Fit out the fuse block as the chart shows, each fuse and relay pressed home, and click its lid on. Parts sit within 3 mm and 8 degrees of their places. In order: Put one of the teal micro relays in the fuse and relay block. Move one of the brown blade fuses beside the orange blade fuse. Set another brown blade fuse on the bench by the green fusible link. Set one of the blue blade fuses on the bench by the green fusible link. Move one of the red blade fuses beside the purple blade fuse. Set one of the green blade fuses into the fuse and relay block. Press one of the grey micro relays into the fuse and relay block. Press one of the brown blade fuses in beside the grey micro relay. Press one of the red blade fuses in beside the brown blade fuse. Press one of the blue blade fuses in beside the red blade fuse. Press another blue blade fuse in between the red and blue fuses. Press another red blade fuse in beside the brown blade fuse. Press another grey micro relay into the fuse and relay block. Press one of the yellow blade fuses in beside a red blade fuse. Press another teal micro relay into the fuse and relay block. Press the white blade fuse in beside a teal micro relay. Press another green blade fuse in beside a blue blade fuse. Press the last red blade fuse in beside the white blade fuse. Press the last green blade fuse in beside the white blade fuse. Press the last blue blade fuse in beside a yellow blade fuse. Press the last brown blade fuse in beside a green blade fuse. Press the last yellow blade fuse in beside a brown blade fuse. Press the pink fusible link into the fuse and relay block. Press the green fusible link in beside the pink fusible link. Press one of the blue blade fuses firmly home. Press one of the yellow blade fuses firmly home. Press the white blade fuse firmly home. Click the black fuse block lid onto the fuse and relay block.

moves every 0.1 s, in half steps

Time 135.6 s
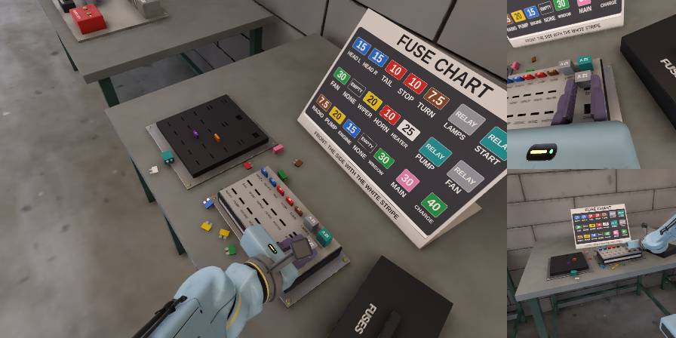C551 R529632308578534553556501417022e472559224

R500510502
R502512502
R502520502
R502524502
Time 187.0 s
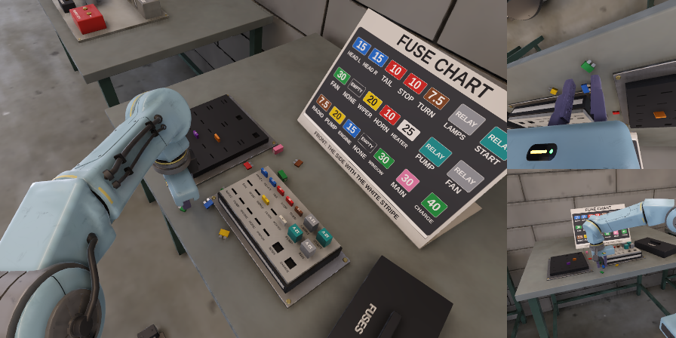C551 R468643344502600495449505586025e455578267

R495494495508422519500
R495494495512422517500
R495496495514422516500
R497496494516422514500e526486483
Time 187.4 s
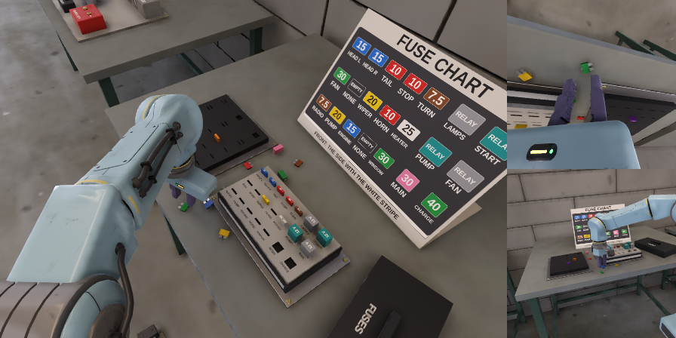C551 R467642343490599501410490542025e463574263

R499498492520422514500
R499498492522424511500
R503498494523424509500
R501498494527426509500
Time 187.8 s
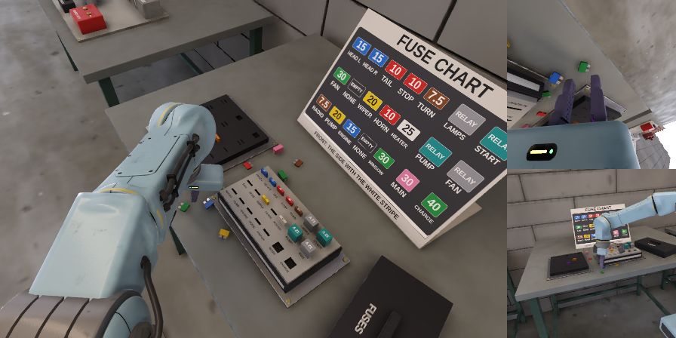C551 R467641342480598506402480490025e470571259

R503498494529426506500
R503500494531426504500
R503502494533428504500
R505502495534432502500
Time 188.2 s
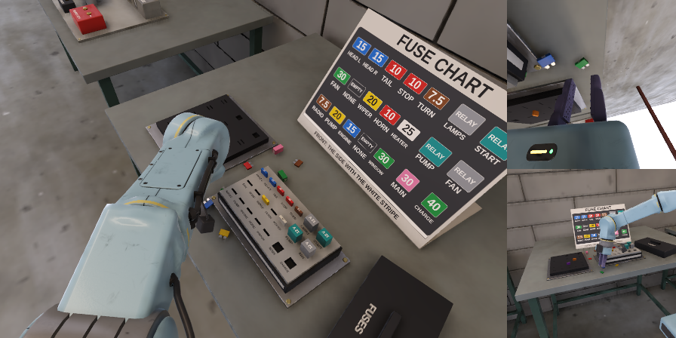C551 R467641340468594514430487430025e476569255

R504504498530442500500
R502510498520462500500e507500495
R502512500508484499500
R500508500
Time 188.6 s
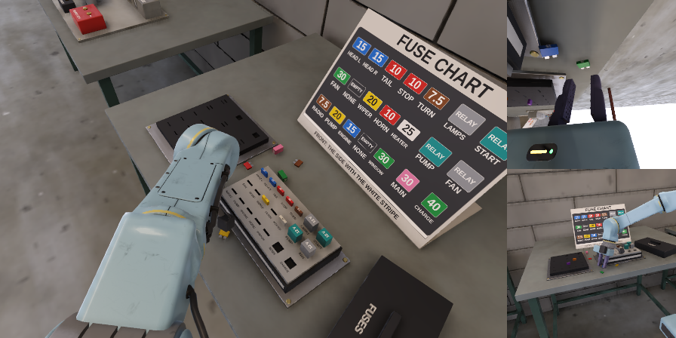C551 R468643340464591518454499411025e479569254

R502502500
hold
hold
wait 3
R500514500500504500500
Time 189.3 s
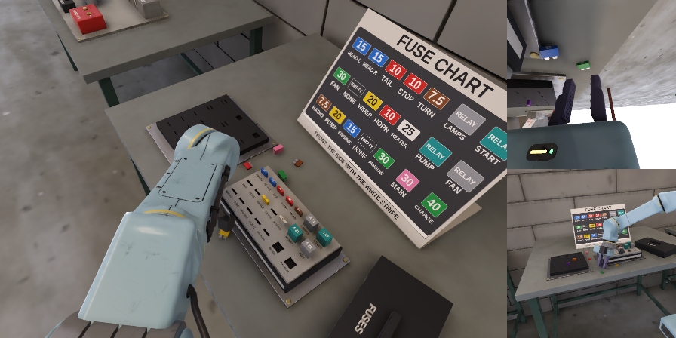C551 R468644340464591518454499411025e479569254

R500528500502506500500
R500528500
R500520498500502500500
R500516500
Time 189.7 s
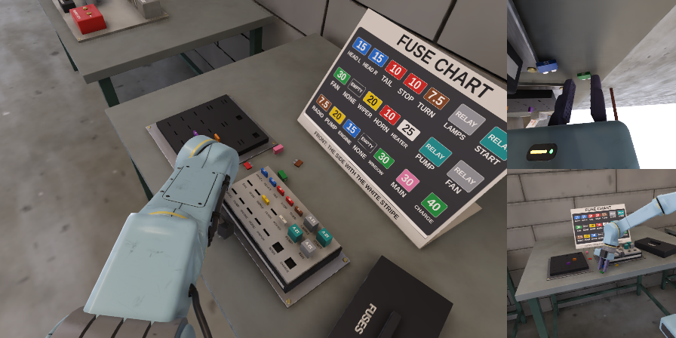C551 R468649340464591520451500413025e479570255

R500512500500500500493
hold
R500500502
R500500502500500500493
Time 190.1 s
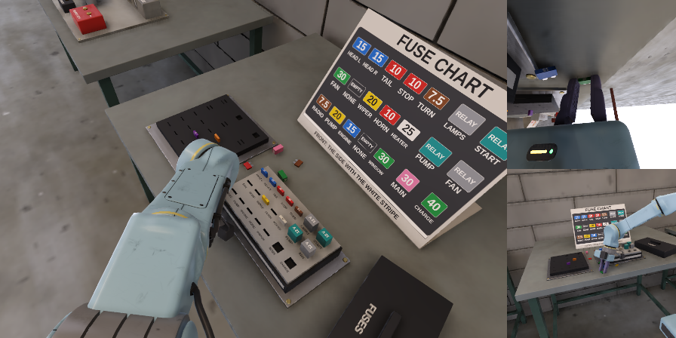C551 R468650340464591520451500413019e479570255

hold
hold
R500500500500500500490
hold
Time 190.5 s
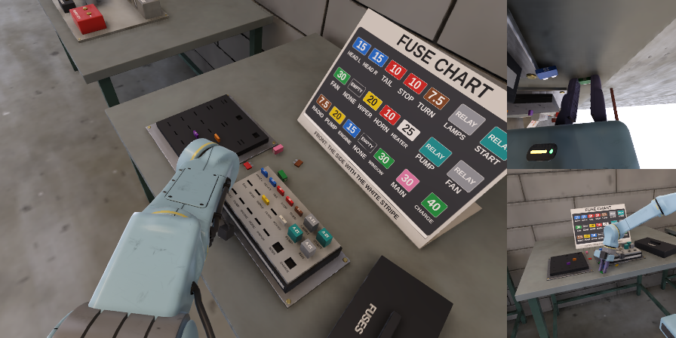C551 R468650340464591520451500413018e479570255

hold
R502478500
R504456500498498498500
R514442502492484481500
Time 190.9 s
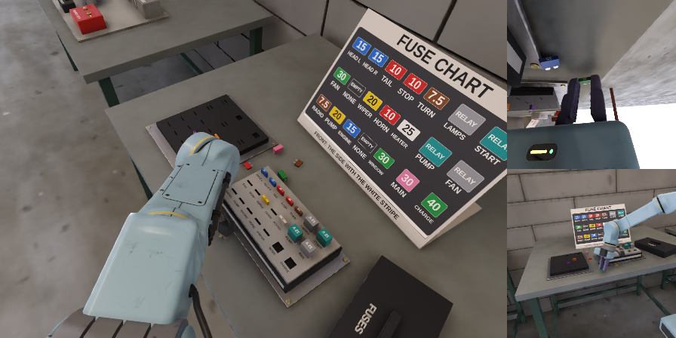C551 R468647340464591520452500413018e479569254

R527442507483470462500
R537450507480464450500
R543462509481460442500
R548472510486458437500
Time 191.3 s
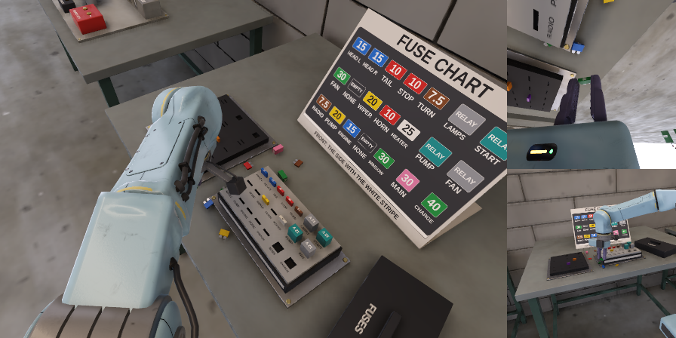C551 R475635341490599503472500404019e475572259

R552478512492456433500
R552484512496454432500
R552488514502454431500
R554492513509454430500
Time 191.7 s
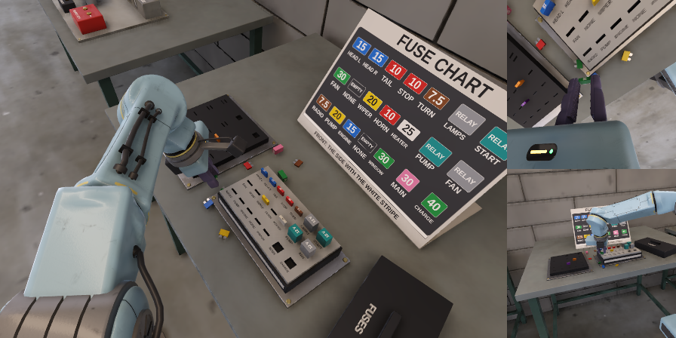C551 R487631344544590505510501401018e468572260

R554494511514454432500
R552498514518456435500
R548502514523458443500e476484469
R542510511522462453500e477490479
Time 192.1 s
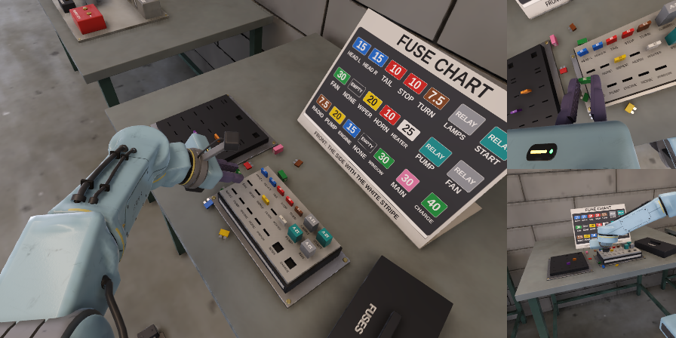C551 R499630347574558535542501409018e463569253

R531516508520470463500
R519522506511482478500
R504522501
R500514500
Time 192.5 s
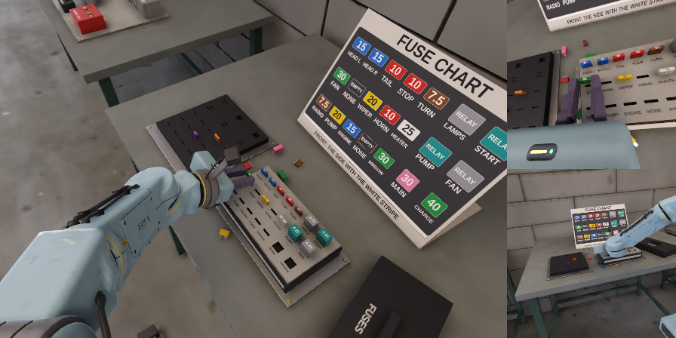C551 R504633348576541550554501416018e461569253

hold
hold
hold
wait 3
R502502500502498498500
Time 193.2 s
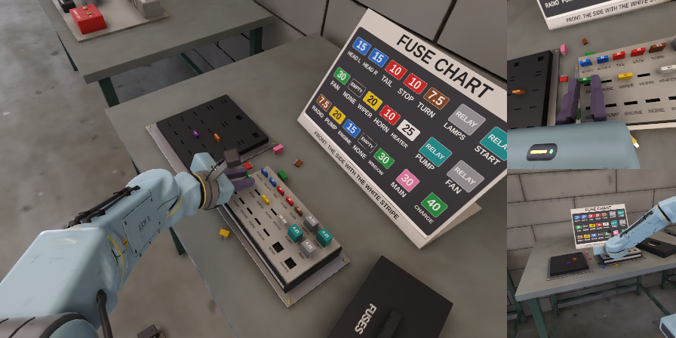C551 R503634348576541550554501416018e461569254

R502504500501496496500
R500506500
R500508500
R500510500
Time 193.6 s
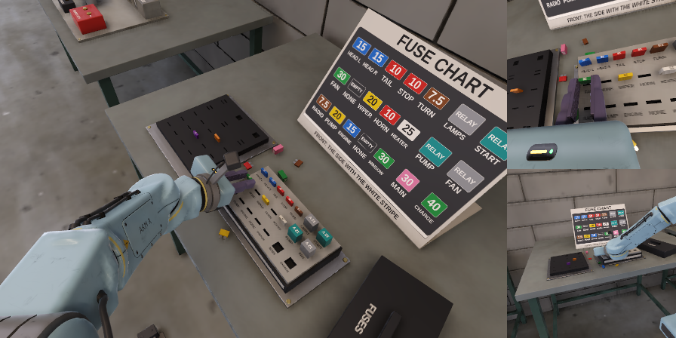C551 R504635348576539552556500417018e461569254

R500514500
R500518502
R502520502
R502518502
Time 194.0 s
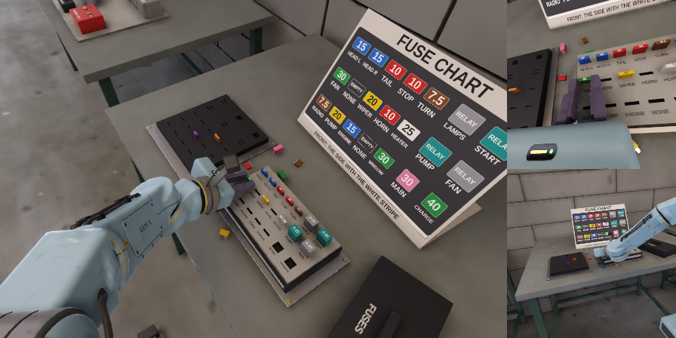C551 R504637348576538552556501417018e461570255

hold
hold
R502506500
R502502498500500500510
R502500498500500500506
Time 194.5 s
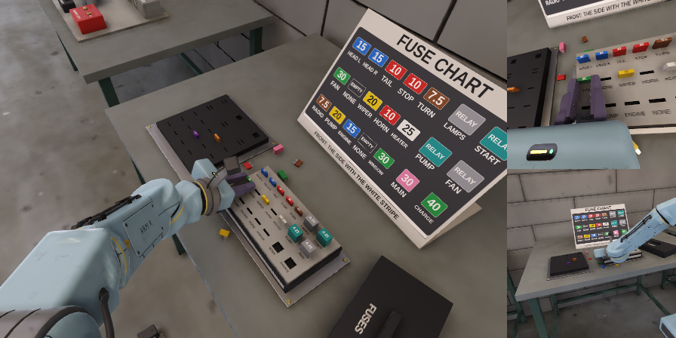C551 R504638347576538552556501417023e461570255

hold
hold
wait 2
R493494495
R489486491
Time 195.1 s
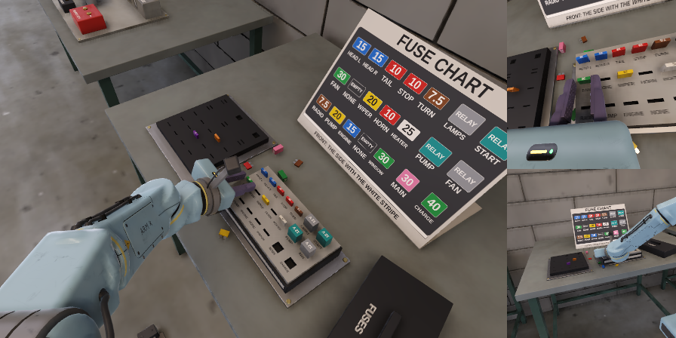C551 R504637347576538552556501417024e461569254

R487472490
R489462493500504502500
R492466501503514512500
R498478512505528526500
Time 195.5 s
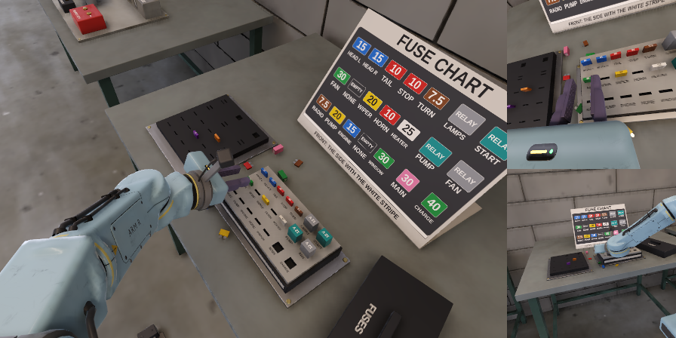C551 R501630346577540549552504415024e461567251

R501488522509544539500
R499496526510556549500
R498500531511560555500
R496502535511560557500
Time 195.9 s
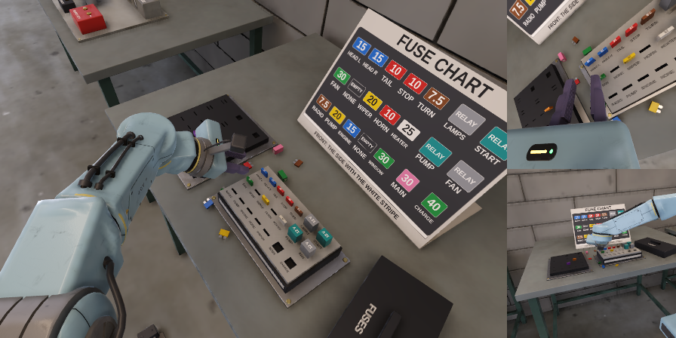C551 R501628352573565523511522403024e463573261

R496504535511560555500
R498506536513560555500
R498510536513560553500
R499512538513560555500
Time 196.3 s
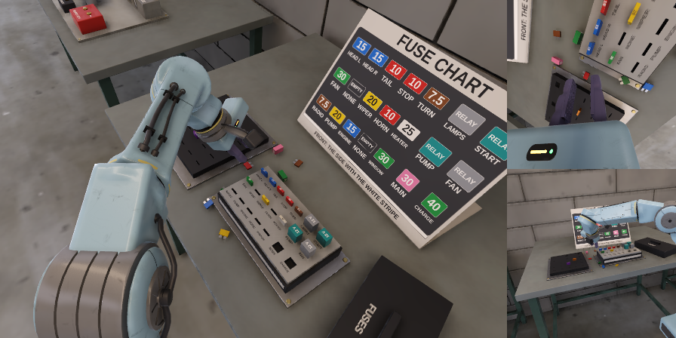C551 R500630359546589502457524413024e469584277

R501518540513560555500
R503524538511558553500
R502540534510550545500
R501550528508538533500
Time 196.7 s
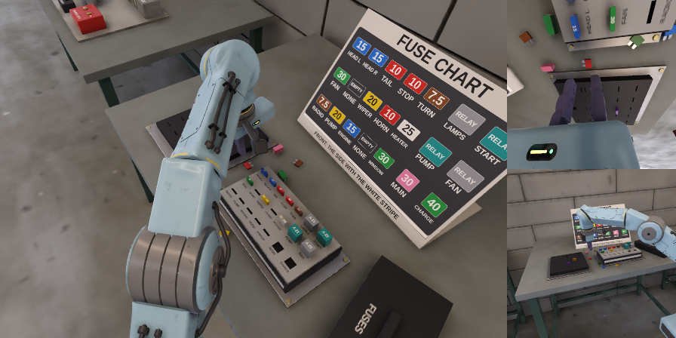C551 R500636368508600499419506441024e481599289

R502538514504520518500
R501526506501508506500
R500512500
hold
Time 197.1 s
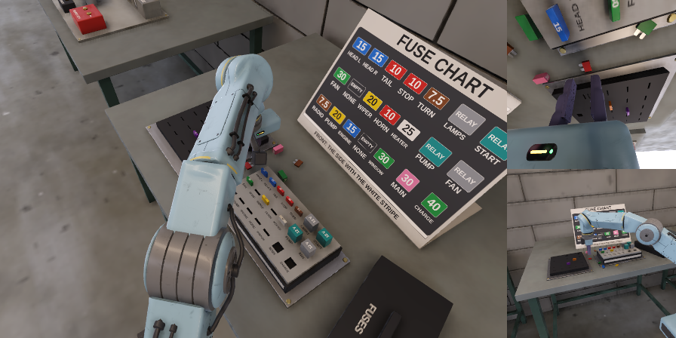C551 R500642370500600500414500449024e484601290

hold
hold
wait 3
R500526502502498500500
R500548502
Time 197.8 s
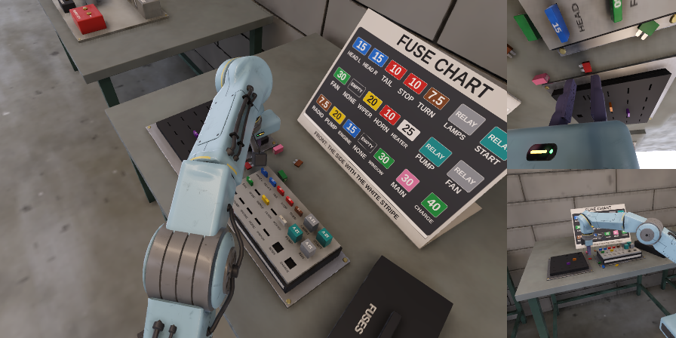C551 R500642370501600500414501449024e484600290

R500542500502498502500
R500524500
R500514500
R500512500
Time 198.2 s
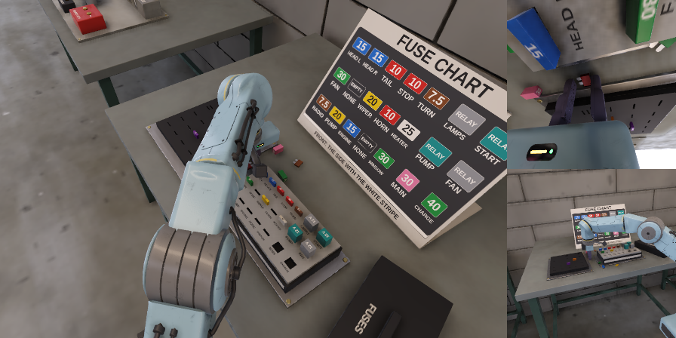C551 R500651370500600502415500448024e484599289

hold
hold
R502504502498500500497
R504504501498500500492
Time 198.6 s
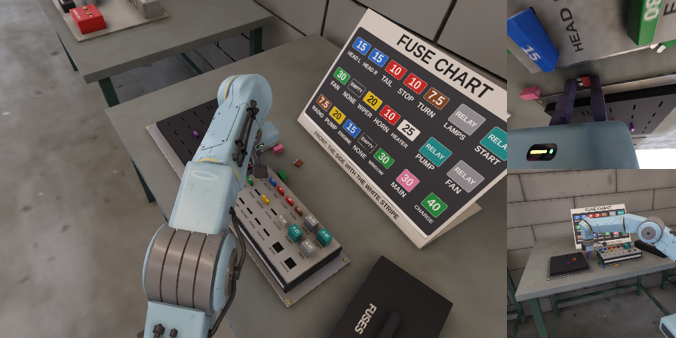C551 R500651370499600501415500448024e484600289

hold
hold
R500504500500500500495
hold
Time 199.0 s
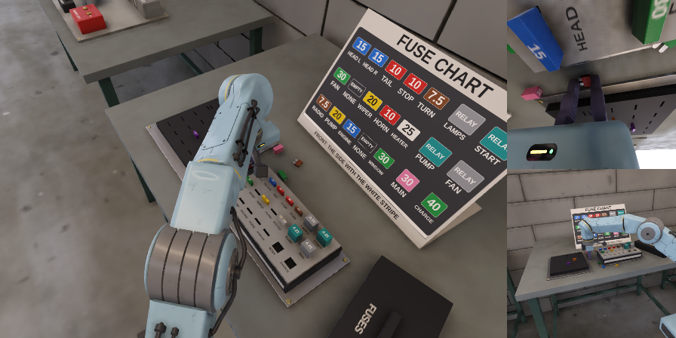C551 R500651370500600501415500448019e484600289

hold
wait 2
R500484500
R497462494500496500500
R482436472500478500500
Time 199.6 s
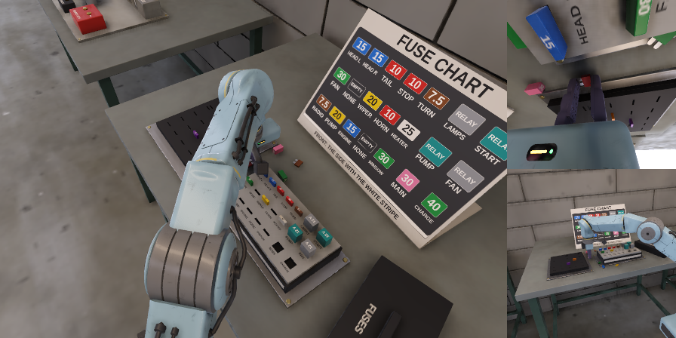C551 R500649370500600501415500448018e484599289

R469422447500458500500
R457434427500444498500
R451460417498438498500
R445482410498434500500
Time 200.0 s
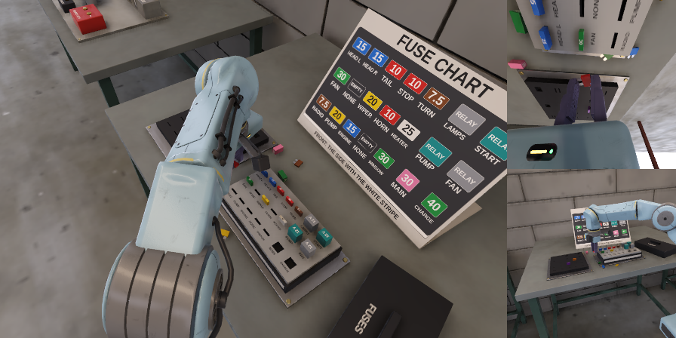C551 R493635358500600501437501423019e481582274

R444496404498430500500
R444516402498432500500
R446538406498434500500
R457554427500448500500
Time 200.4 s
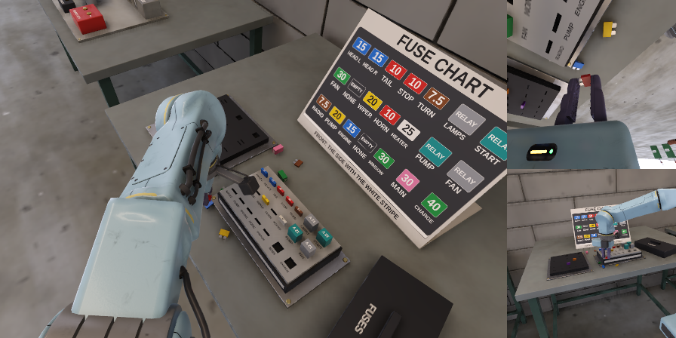C551 R481636337500600500484500401018e478569255

R472562455500470500500
R487554477498486500500
R495534493
R498516498
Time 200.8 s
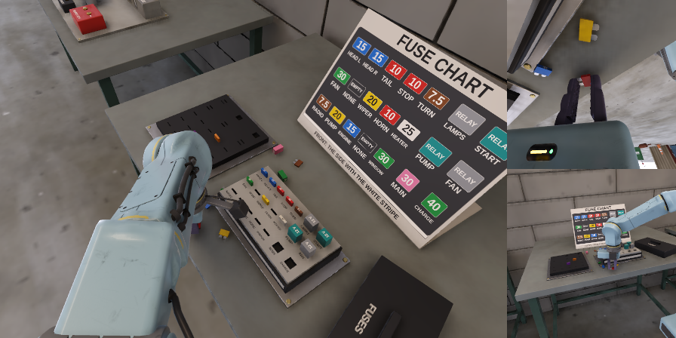C551 R476648328500600499505499400018e477568252

hold
hold
hold
R500502500
R500506500
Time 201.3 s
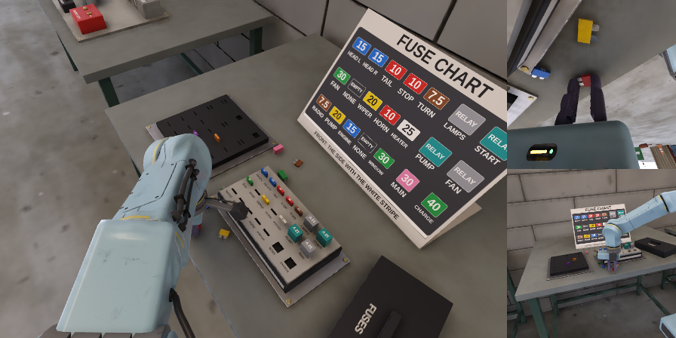C551 R475650328500600499505499400018e477568252

R500508500
R500508500
R500506500
R500506500
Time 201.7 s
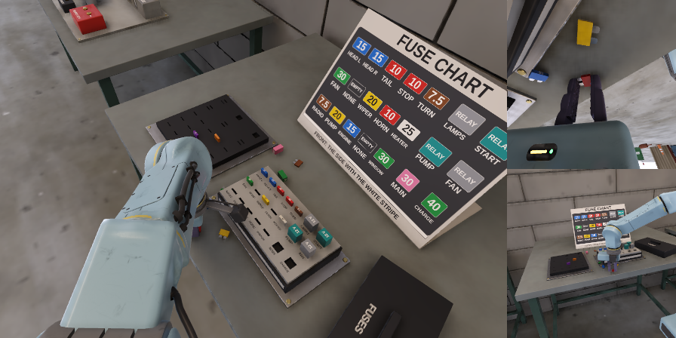C551 R475651328500600499505499400018e478568253

R500500500
hold
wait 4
R500500500500500500510
R500500500500500500507
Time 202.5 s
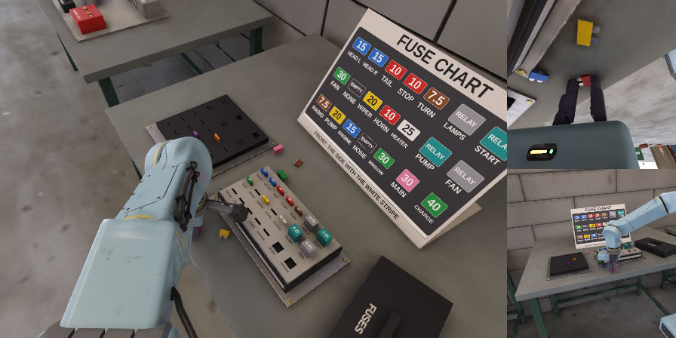C551 R475651328500600499505499400025e478568253

hold
R502500498
hold
R500500500
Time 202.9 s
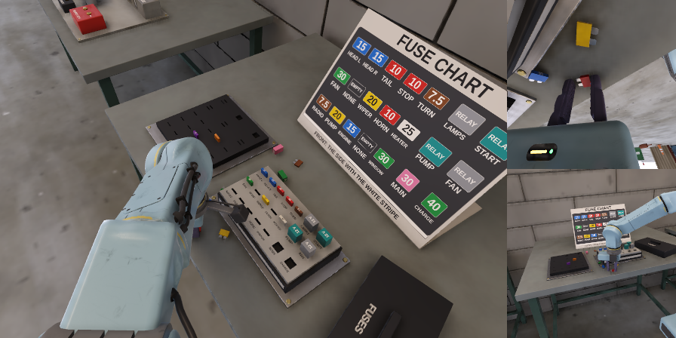C551 R476651327500600499505499400026e478568252

hold
hold
hold
R500496500
R500492498
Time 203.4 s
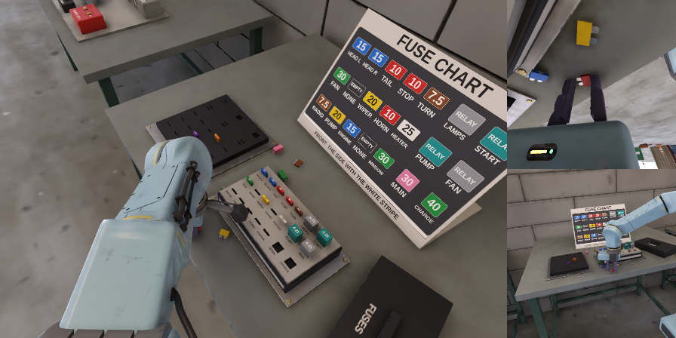C551 R476650327500600499505499400026e478568252

R500482498
R500474500502502500500
R500474500502516504500
R498478498505534507500
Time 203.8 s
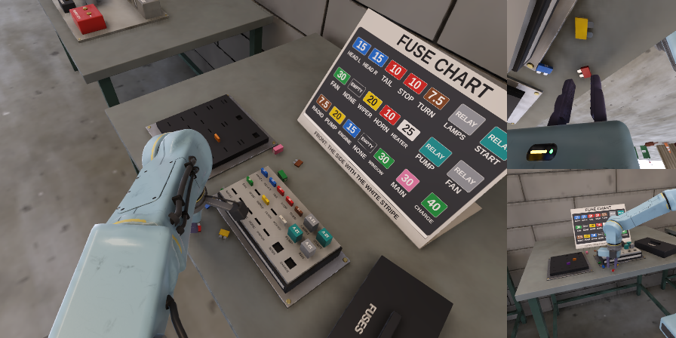C551 R475646327499600500500500400026e477567250

R496482499509554509500
R494486499511568511500
R494492499512574513500
R494494499512576513500
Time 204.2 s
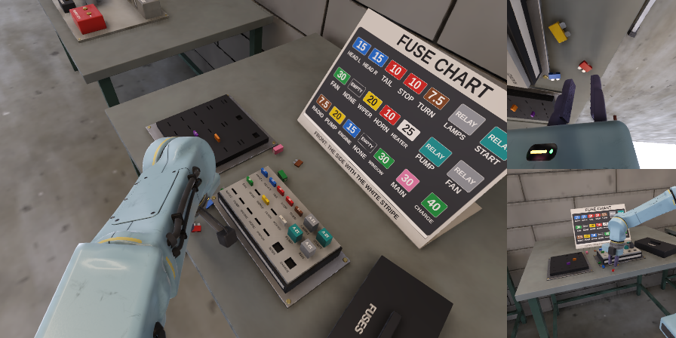C551 R474643327493599512446506416026e476565245

R496494500512576513500
R496496500512574513500
R496498502512574513500
R496498502512574513500
